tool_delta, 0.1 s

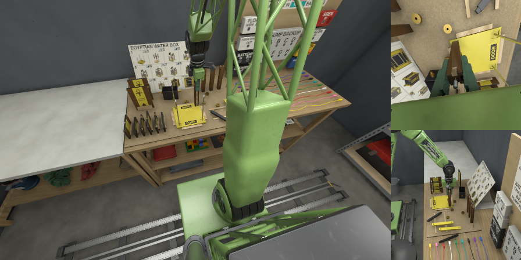R 8 465 633, 0 100 0, 25 0 -97, 23. Camera 599, 0 81 59, 100 0 0

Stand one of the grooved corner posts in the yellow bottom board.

R499500504500500500489
